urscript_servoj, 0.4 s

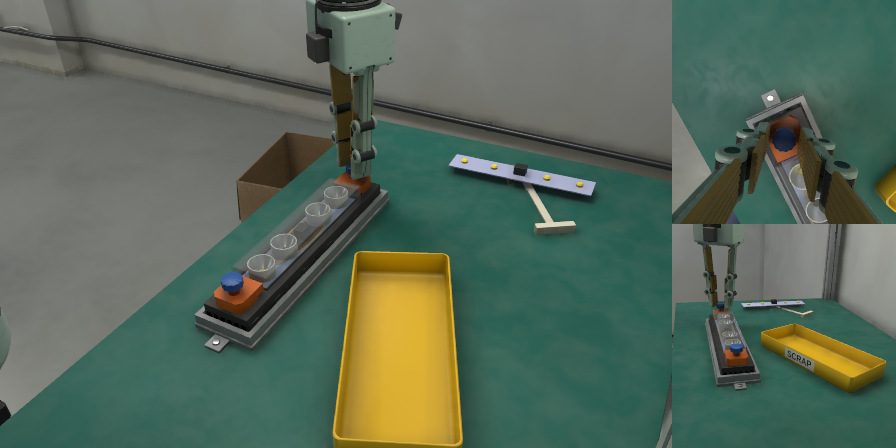R joints 45 42 115 0 23 -11, 526 -489 92, 0 0 -100, -55 -83 0, 36. Torso joints 166. Camera -242 -914 578, 70 42 -57, 49 -87 -4
servoj([0.7794, 0.7380, 2.0002, 0.0065, 0.4012, -0.1971])
rq_move(203)
set_torso([0.166])

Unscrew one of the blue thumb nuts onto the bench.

servoj([0.7781, 0.7370, 2.0022, 0.0012, 0.3990, 0.4661])
